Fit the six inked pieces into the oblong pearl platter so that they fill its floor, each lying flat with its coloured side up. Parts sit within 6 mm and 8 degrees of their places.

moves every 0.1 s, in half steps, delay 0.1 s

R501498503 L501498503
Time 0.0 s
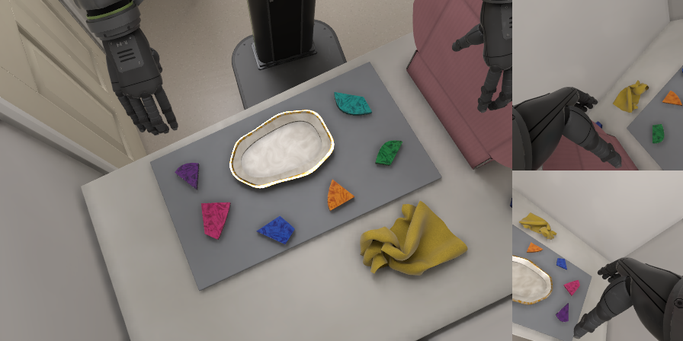C573 R449626316500600500526500403081t513490603i518589604m503590605r489590602l476588586e387602384 L561627319500600500474500597081t513510603i518411604m503410605r489410602l476412586e602582402

R501494503 L501494503
R501482503e501482498 L501482503e499484497
R501464503e501464498 L501466503e501466498
R501446504e501446498 L501446503e501450498
R501432504e503436499 L501432504e498440499
R501428504e503434499 L501428504e498440499
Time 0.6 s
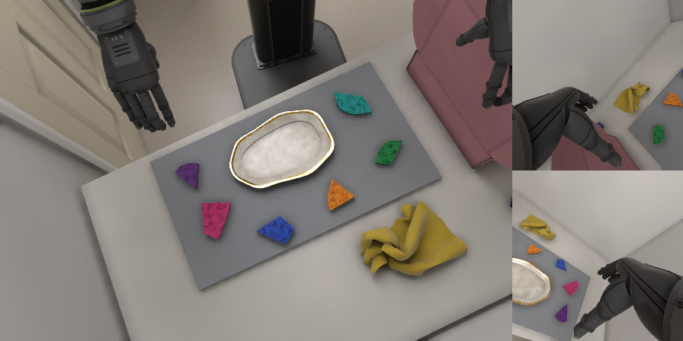C573 R449621316500600500526500403081t513490603i518589604m503590605r489590602l476588586e387598384 L561622319500600500474500597081t513510603i518411604m503410605r489410602l476412586e602578402

R501432503e503436499 L501434503e498440499
R501438503e503438499 L501440503e499442497
R501440503e503440499 L501442503e499442497
R501442503e501440498 L501442503e499444497
R501446503e501444498 L501446503e501444498
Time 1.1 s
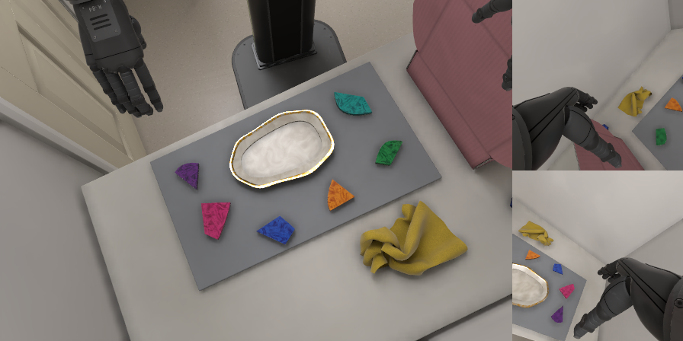C573 R449608316500600500526500403081t513490603i518589604m503590605r489590602l476588586e387586384 L561609319500600500474500597081t513510603i518411604m503410605r489410602l476412586e602566402

R501458503e499450497 L501458503e501450496
R501474503 L501474503
hold
hold
hold
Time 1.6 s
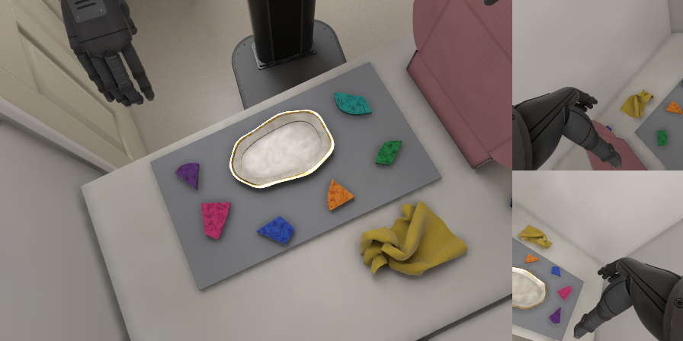C573 R449601316500600500526500403081t513490603i518589604m503590605r489590602l476588586e387578384 L561602319500600500474500597081t513510603i518411604m503410605r489410602l476412586e602557402

hold
B500499502
B500492513
B501482530
B503474544
B503471548
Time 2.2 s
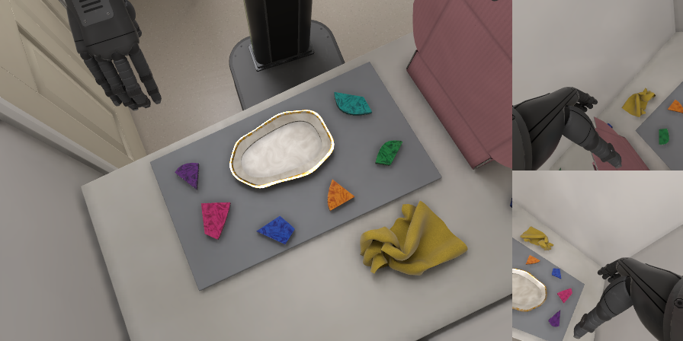C573 R453600313500600500530500405081t513490603i518589604m503590605r489590602l476588586e386577378 L564602321500600500470500595081t513510603i518411604m503410605r489410602l476412586e600557406

B502474542
B501484528
L506498508
hold
hold
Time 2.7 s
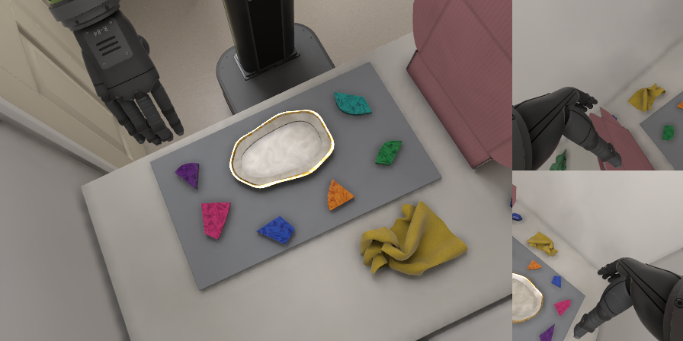C573 R458601303500600501541500409081t513490603i518589604m503590605r489590602l476588586e386577361 L568602325500600500459500591081t513510603i518411604m503410605r489410602l476412586e595557415

hold
hold
hold
hold
hold
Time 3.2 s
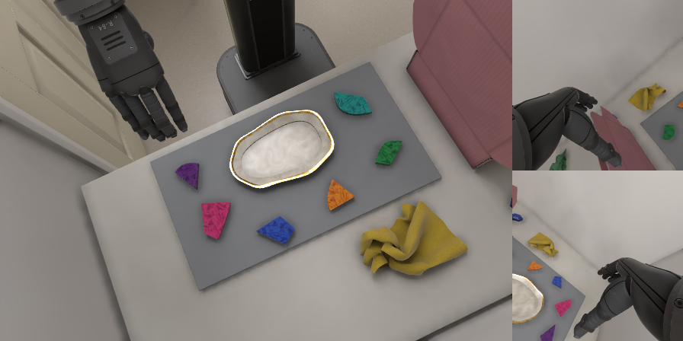C573 R458601304500600500541500409081t513490603i518589604m503590605r489590602l476588586e386577361 L568602325500600500459500591081t513510603i518411604m503410605r489410602l476412586e595557415

hold
hold
hold
hold
hold
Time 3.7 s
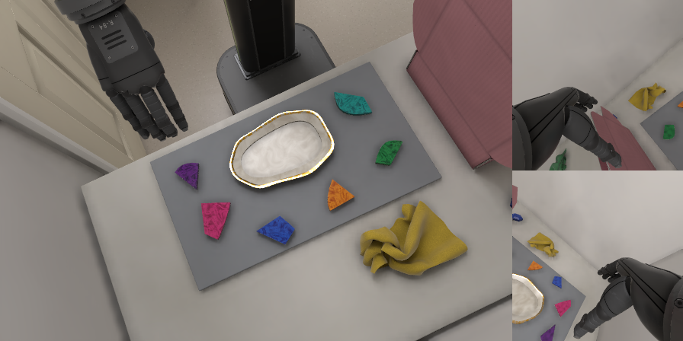C573 R459601304500600500541500409081t513490603i518589604m503590605r489590602l476588586e386577361 L569602326500600500459500591081t513510603i518411604m503410605r489410602l476412586e595557415

Rr500495501l500499500
Ri501500500m501500500r500472498l501485506
Ri502500500m502500500r501448478l504459500
Rr502454460l506448479
Rr501475459l504464462
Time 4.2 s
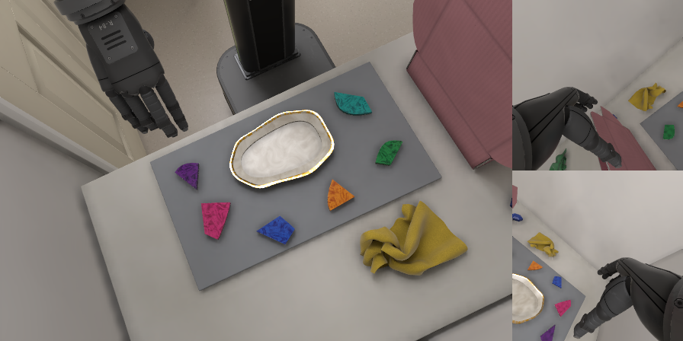C573 R459601304500600500541500409081t513490603i519589604m504590605r491558598l478569592e386577361 L569602326500600500459500591081t513510603i518411604m503410605r489410602l476412586e595557415

Rr501494477l501487466
Rr500499493l500500484
Rr500500496l501500495
Rl501500497
R508502507504500495500l500500498
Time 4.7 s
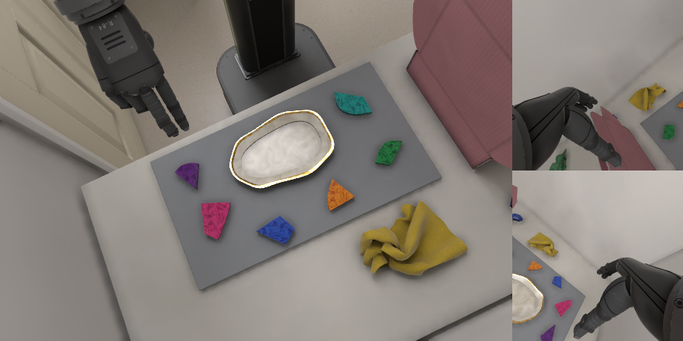C573 R459601304500600500541500409081t513489603i520589604m505590605r491533558l482533552e386577361 L569602326500600500459500591081t513510603i518411604m503410605r489410602l476412586e595557415

R521506513511500487500l500500499
R538512520519502474500
R556516528528504463500
R573516535541508450500
R589512545555514438500e508502488
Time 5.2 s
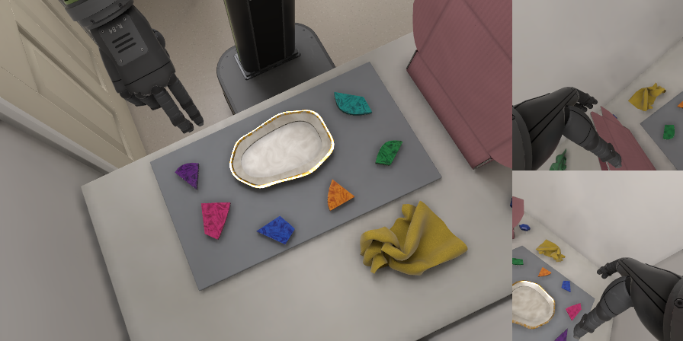C573 R464602306511599509540503409081t513489603i520589604m505590605r491534556l482533550e386578361 L569602326500600500459500591081t513510603i518411604m503410605r489410602l476412586e595557415

R600502548570520425500e509506486
R606488548584530413500e507512485
R608470538601540406500e508518482
R601452519617552401500e509520480
R589440490632562399500e509524478
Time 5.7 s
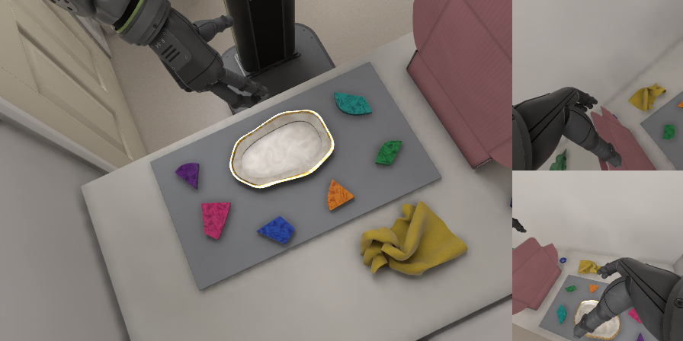C573 R485602316559568545535529411081t513489603i520589604m505590605r491534556l482533550e388580358 L569602326500600500459500591081t513510603i518411604m503410605r489410602l476412586e595557415

R569438453649574398500e509526478
R543450411666586399500e509530478
R512480369679596403500e509534478
R478526338691606407500e509534480
R444586325699614414500
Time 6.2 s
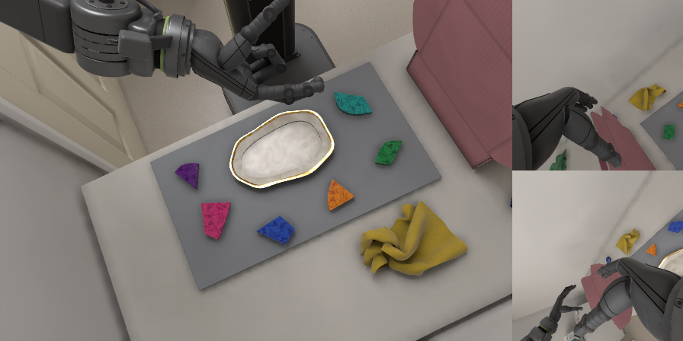C573 R500588306593469520537580453081t513489603i520589604m505590605r491534556l482533550e390584353 L569602326500600500459500591081t513510603i518411604m503410605r489410602l476412586e595557415

R412652332704620419500
R388712362703628428500e507540483
R372754407698632438500e510540482
R365774457687632452500e512540481
R367766504671624468500e517538478
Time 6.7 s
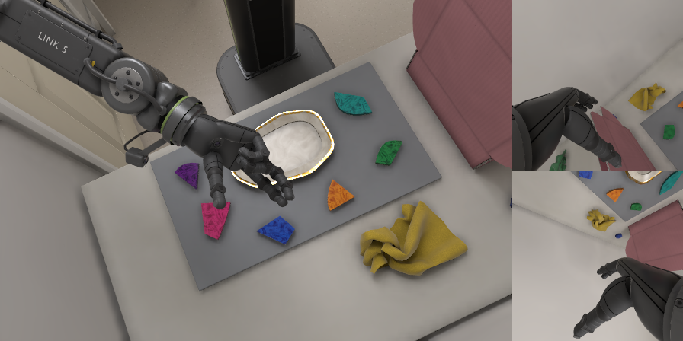C573 R482616271538484409575563520081t513489603i520589604m505590605r491534556l482533550e391592350 L569602326500600500459500591081t513510603i518411604m503410605r489410602l476412586e595557415

R380736536653610481500e520534477
R400696550633592489500e522536476
R422656553616572492500e525536474
R448618546600552489500e531536474
R468586536583538482500e528536477
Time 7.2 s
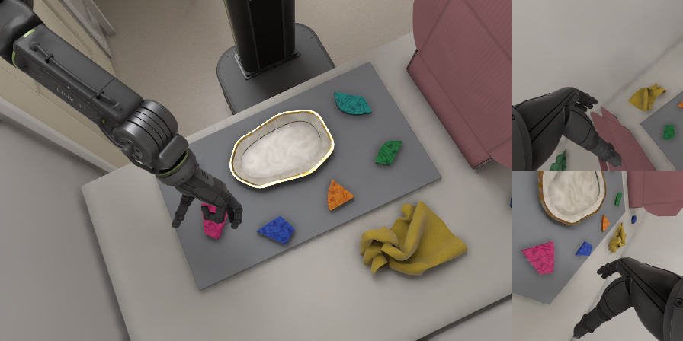C573 R457665274477574436594533505081t513489603i520589604m505590605r491534556l482533550e394599347 L569602326500600500459500591081t513510603i518411604m503410605r489410602l476412586e595557415

R485562527569526475500e528538477
R497544518557520472500e524540484
R505532512546514468500
R508522509537512468500
R509514505529510469500
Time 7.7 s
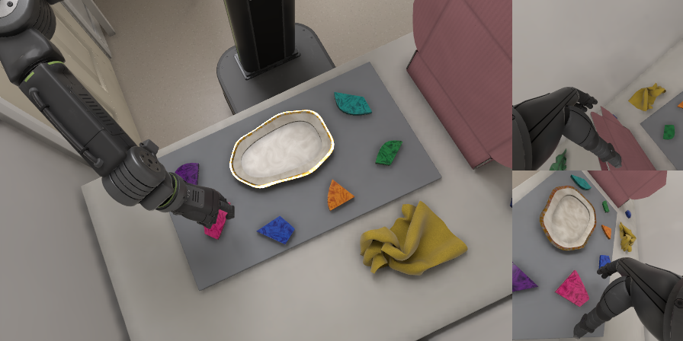C573 R453679281482597483598518499081t513489603i520589604m505590605r491534556l482533550e399606343 L569602325500600500459500591081t513510603i518411604m503410605r489410602l476412586e595557415

R508508502520508475500
R508504502515506480500
R506502502509504486500
hold
hold
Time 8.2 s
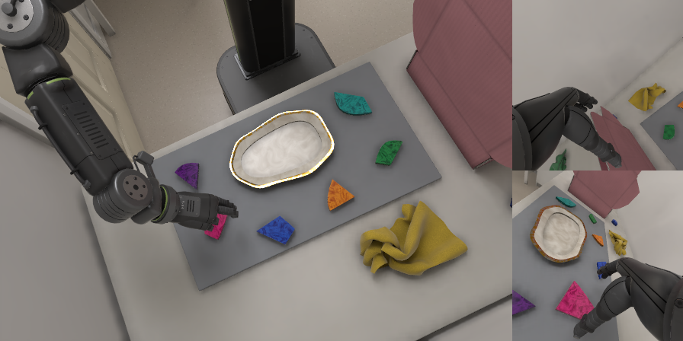C573 R455682282498600499600502495081t513489603i520589604m505590605r491534556l482533550e401611342 L569602325500600500459500591081t513510603i518411604m503410605r489410602l476412586e595557415

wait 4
R501496504
hold
hold
R503496505
hold
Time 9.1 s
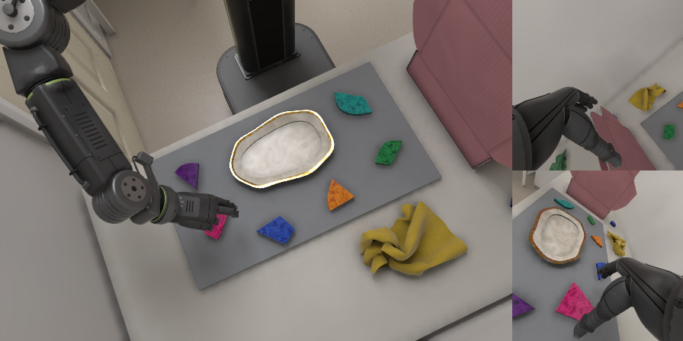C573 R455681282500600500600500495081t513489603i520589604m505590605r491534556l482533550e401611342 L569602326500600500459500591081t513510603i518411604m503410605r489410602l476412586e595557415

hold
hold
R499532502t500502500i500496501m500498500
R499560502t500507501i500492501m500493500
R501560504t500509501m500490500
R501538503i500495500m500495500
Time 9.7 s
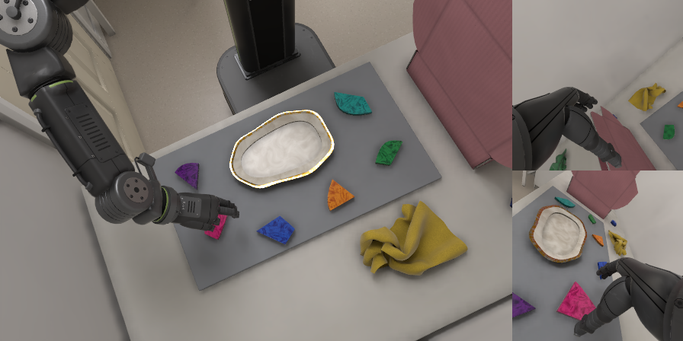C573 R455685282500600500600500495081t513492604i520584605m505587605r491534556l482533550e402613342 L569602326500600500459500591081t513510603i518411604m503410605r489410602l476412586e595557415

R501514503t500502500i501500500m500499500
Rt500508501i500496501m500497500r500500499l500500499
Rt500501500i500499500m500498500l501500500
hold
R499500502
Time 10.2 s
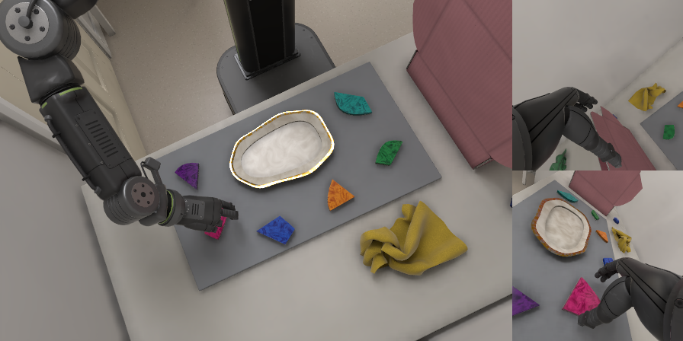C573 R455690282500600500600500495064t513502605i520578606m505579605r492533555l482533550e403615341 L569602326500600500459500591081t513510603i518411604m503410605r489410602l476412586e595557415

R499512502
R497524501
R497532503
R499532504t500503500i500498500m500497500
R501524503t500505500i500495500m500495500
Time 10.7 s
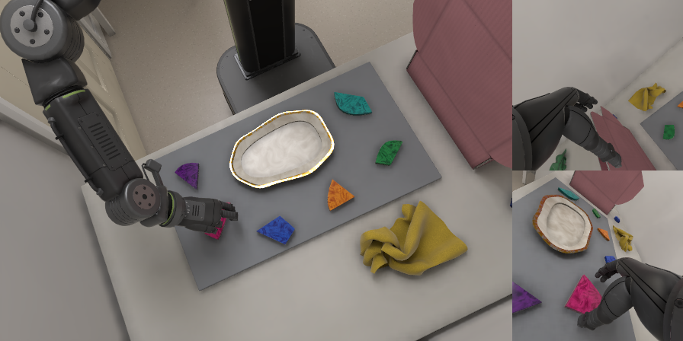C573 R455693282500600500600500495067t513500604i520579605m505579605r492533555l483533550e404617341 L569602326500600500459500591081t513510603i518411604m503410605r489410602l476412586e595557415

R501516503t500505500m500495500
Rt500505500i500495500m500495500
Rt500505500i500495500m500495500
R501500503500500500500t500505500i500495500m500495500
Rt500499500i501500500m500495500
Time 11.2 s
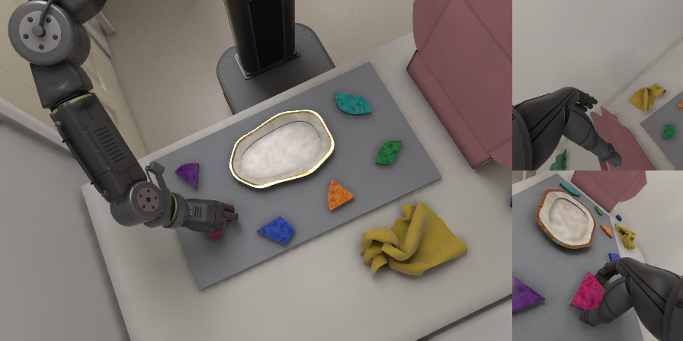C573 R455697282500600500600500495054t513506604i520573605m505572605r492533555l483533550e405619341 L569602325500600500459500591081t513510603i518411604m503410605r489410602l476412586e595557415

Rt500499500i500501500m500495500
Rm500495500
Rt500504500i499498500m500499500
Rt500510500i500496500m500498499r500501499l500500499
Rt501515499i500494500m500496499r500500497l500500498
Ri500494500m500495499
Ri499493500m500493499l501500498
